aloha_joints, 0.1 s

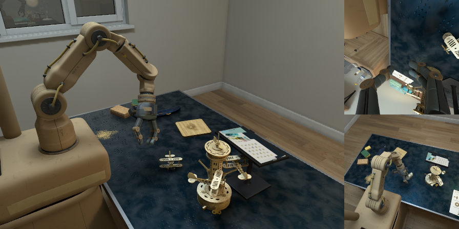R joints 0 37 103 -52 76 -20, 308 -106 921, -32 -46 -83, 88 19 -44, 28, tips 0 -22 122, 10 21 123, -10 21 123. Torso joints 447. Camera -6 -786 1399, 47 76 -46, 85 -53 -1
[0.009, 0.644, 1.800, -0.911, 1.321, -0.342, 0.26, 0.000, -0.022, 0.122, 0.010, 0.021, 0.123, -0.010, 0.021, 0.123, 0.447]

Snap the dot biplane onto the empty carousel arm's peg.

[-0.113, 0.664, 1.935, -1.046, 1.018, -0.184, 0.31, 0.000, -0.024, 0.122, 0.010, 0.024, 0.123, -0.010, 0.024, 0.123, 0.447]
